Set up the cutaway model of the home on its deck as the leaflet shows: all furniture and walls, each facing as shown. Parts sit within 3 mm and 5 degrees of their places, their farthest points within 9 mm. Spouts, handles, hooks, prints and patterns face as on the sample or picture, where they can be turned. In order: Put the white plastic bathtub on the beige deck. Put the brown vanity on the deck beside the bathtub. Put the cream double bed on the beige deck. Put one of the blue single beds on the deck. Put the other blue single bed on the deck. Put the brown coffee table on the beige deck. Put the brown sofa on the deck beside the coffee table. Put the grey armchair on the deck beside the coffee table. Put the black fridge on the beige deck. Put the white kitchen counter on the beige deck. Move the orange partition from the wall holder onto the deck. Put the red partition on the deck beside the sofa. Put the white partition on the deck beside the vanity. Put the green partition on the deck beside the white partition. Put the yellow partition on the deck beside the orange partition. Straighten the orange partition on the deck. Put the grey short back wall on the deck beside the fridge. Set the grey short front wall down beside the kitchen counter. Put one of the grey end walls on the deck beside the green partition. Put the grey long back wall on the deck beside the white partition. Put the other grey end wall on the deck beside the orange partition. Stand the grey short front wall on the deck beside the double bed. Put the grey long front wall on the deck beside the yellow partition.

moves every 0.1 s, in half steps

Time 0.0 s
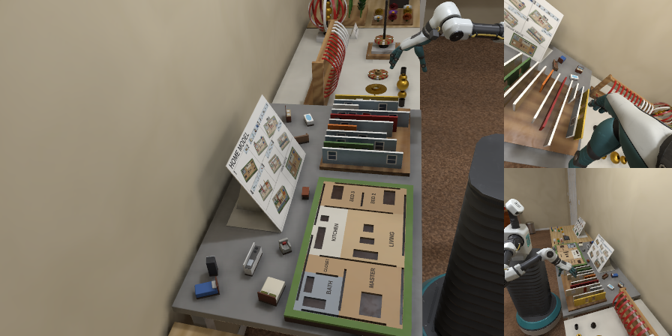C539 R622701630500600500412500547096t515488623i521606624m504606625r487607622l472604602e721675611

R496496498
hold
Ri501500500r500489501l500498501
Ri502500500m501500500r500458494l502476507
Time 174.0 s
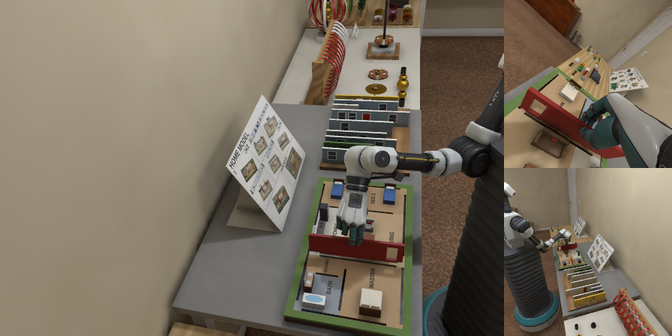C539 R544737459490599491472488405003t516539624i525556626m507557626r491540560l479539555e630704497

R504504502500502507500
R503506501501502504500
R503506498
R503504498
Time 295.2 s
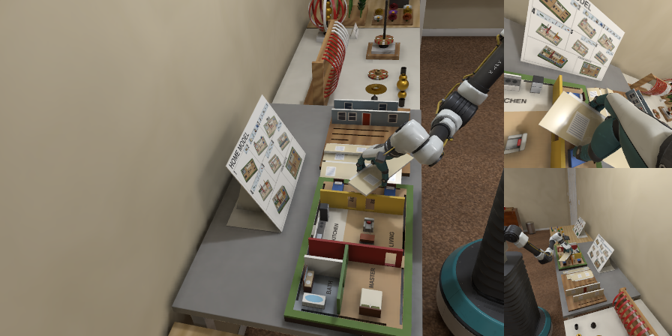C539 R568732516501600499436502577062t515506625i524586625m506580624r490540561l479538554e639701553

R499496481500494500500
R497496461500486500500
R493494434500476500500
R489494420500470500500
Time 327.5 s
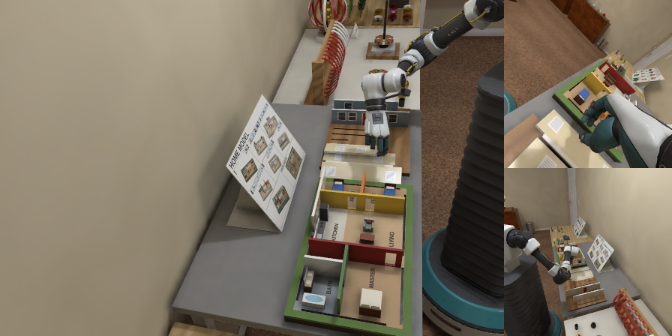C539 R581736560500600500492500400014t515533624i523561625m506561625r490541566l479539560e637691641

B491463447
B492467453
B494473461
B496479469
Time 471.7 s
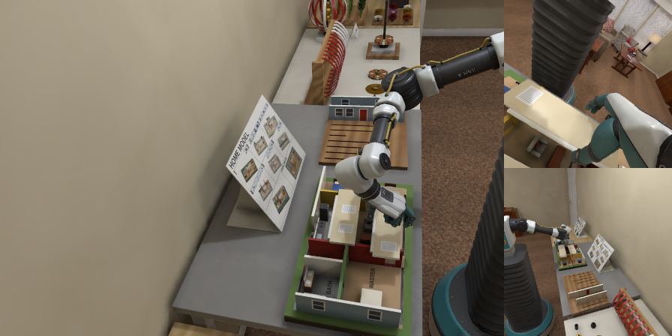C539 R569732471499599512597504475074t515502625i523591626m507591625r490540566l479539559e589664530

R511468480502498520500t500510500i500491499m500488500
R513476474505498528500t500510500i500488500m500488500
R518488473507498534500t500510500i500487500m500488500
R519496472506496537500t500509500i500488500m500488500
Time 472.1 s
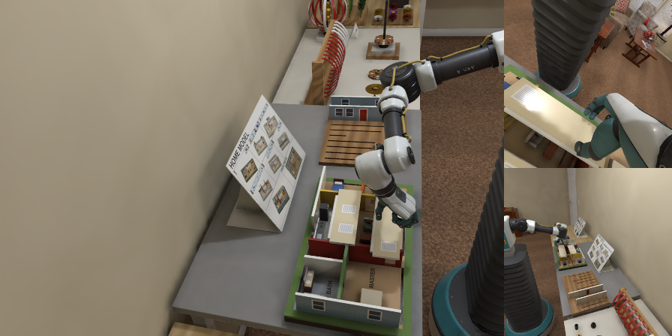C539 R570728466479597516594524478047t515514625i523577625m507576625r490540566l479539559e587660532

R520500476506496540500t500509500i500489500m500490500
R521500481506496540500t500510500i500496500m500495500
R521502485506498540500t500505500i500495500m500497500
R524502488505498538500t500504500
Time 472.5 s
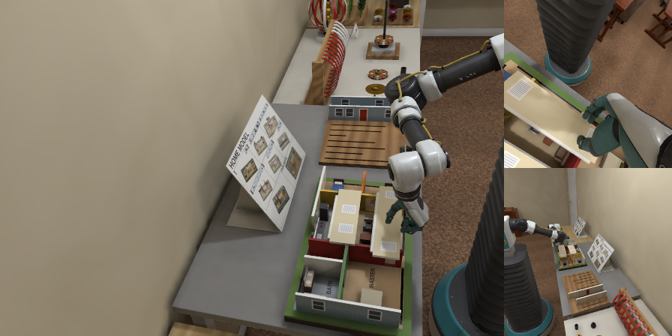C539 R573729463453586519585550481030t515524625i524569625m507568625r490540566l479539559e592670532

R523502494506498540500t500504499m500497499r500500499
R523502498506498540500t501511497i500495499m499494498r500500497l500501498
R524504503507500539500t500501500i501500500m499500500r499500500l500501500
R525504507507500539500i500501500m500502501r500500501l500500501
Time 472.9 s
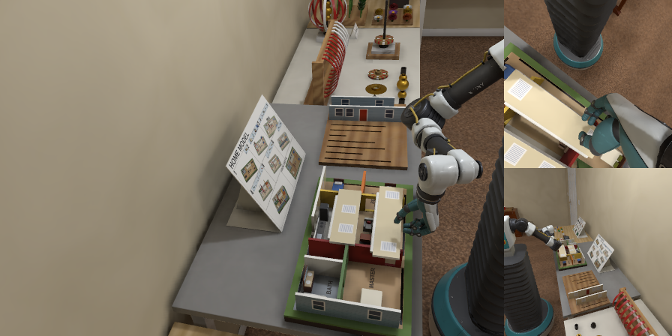C539 R577729463432570521568571484022t515529624i524566625m506565625r490540565l478539559e605689529

R527504511508498540500
R529504517508498540500
R530506523508500540500
R528510527508500540500
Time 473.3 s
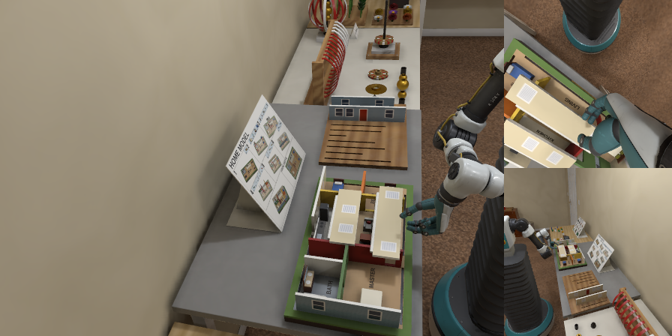C539 R582730467416548524547588488026t515526625i524567625m506567625r490540566l478539560e629707524

R529524531507500539500
R526538531508500536500
R518546522507500524500
R510544510505500514500
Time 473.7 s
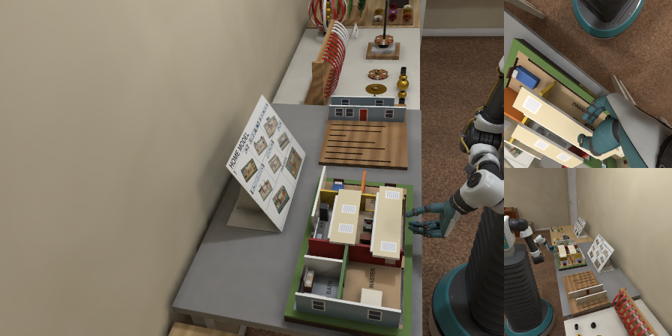C539 R586737472408529526528596492026t515526625i524567625m506567625r490540566l478539560e650713527

R504528502
hold
hold
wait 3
R501498497
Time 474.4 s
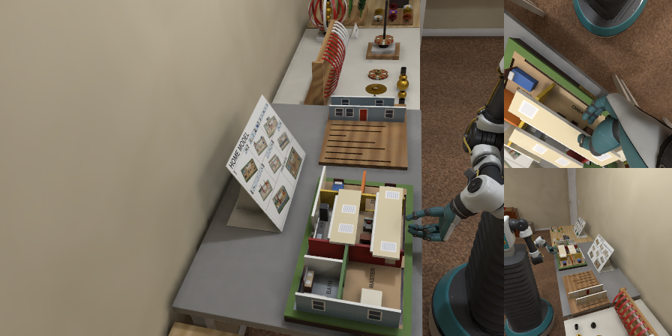C539 R586740472408527526526596492026t515526625i524567625m506567625r490540566l478539560e652714528

hold
hold
R501496497
hold
hold
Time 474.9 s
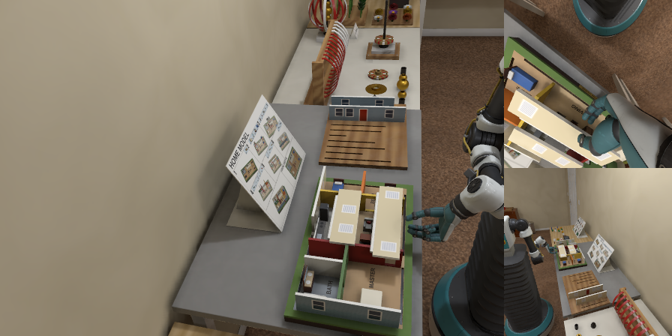C539 R586740472408527526526596492026t515526625i524567625m506567625r490540566l478539560e652714528

R495502503
R486504507
R480504509
R479500508
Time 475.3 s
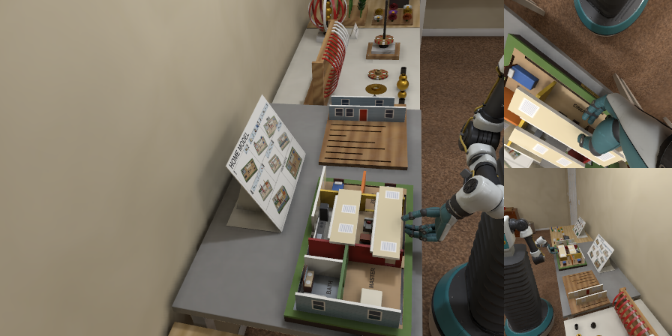C539 R583741473407527526526596492026t515526625i524567625m506567625r490540566l478539560e649713529

R480498506
R482498505
R487498502
R491498501
